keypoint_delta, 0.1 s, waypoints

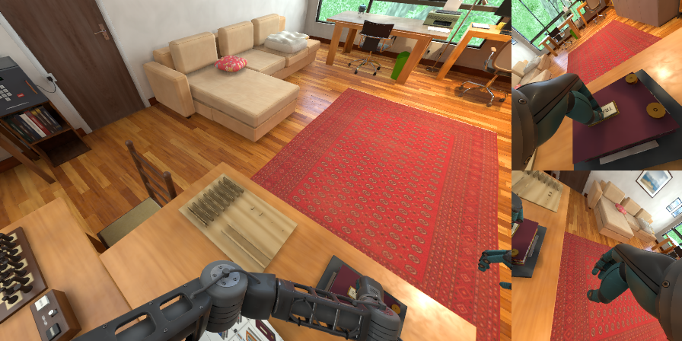R 664 592 137, 1 100 0, -40 1 92, 33, tips 15 23 124, 24 71 125, 6 71 125, -10 40 66. L 343 737 103, 1 100 -1, -56 0 -83, 0, tips 15 -39 125, 17 -52 126, 7 -44 74, -10 -40 66. Base. Camera 818, 0 75 66, 100 0 0

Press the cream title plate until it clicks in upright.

R501500499t500500500i501500500m500501500r500500499 L500504500498500496503500504t500495498i501507498m500500498r500500498 B500500500
